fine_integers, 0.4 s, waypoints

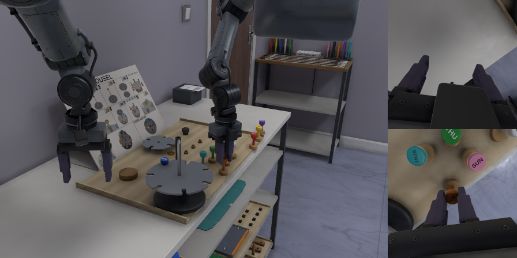R 214 -204 886, 0 0 -100, -65 -76 0, 22. L 427 208 1001, 0 0 -100, -92 -40 0, 82. Base. Camera -46 821 1420, 31 -87 -38, -94 -34 0
21400,-20424,88562,29490,-10800,3,2220,42703,20815,100127,-26279,17148,-50,8200,0,0,0

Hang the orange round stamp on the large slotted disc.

21162,-19578,95550,29493,-10808,6,125,42704,20812,100129,-26270,17172,-33,8200,-14,20,0
